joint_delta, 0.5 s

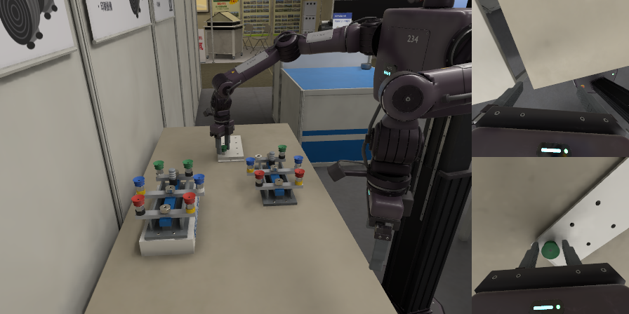R joints 83 41 -119 47 -60 18 -29, 568 -444 41, 0 0 -100, -75 -66 0, 47. L joints 124 69 -135 106 -74 8 92, 436 382 190, 0 0 -100, -52 -86 0, 110. Torso joints 813. Base. Camera 798 792 609, -20 -88 -44, -97 23 -2

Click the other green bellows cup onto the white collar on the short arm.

R498500501500502499501500
